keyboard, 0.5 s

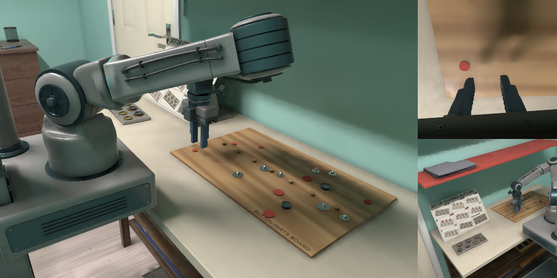R -22 424 884, 0 100 0, 64 0 -77, 35. Base. Camera 484, 1 43 90, 100 -2 0

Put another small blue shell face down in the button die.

> d80 s92 e7
